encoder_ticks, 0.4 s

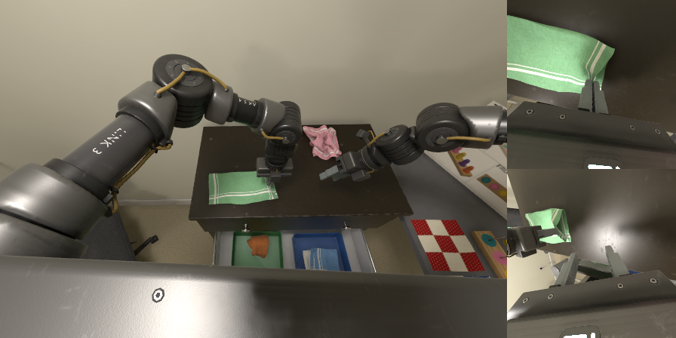R joints 97 53 -123 119 -36 1 -42, 450 -231 512, 8 49 -87, 23 -86 -46, 50. L joints 87 -12 -116 78 -67 3 7, 464 -43 437, -1 6 -100, 10 -99 -6, 2. Torso joints 931. Base. Camera 120 3 1050, 54 2 -84, 4 -100 0
3151,2653,649,3401,1640,2060,1570,50,3040,1906,724,2932,1282,2084,2126,2,931,0,0,2048

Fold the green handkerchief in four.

3151,2653,649,3402,1640,2060,1570,50,3019,1873,705,2880,1278,2087,2124,0,931,0,0,2048
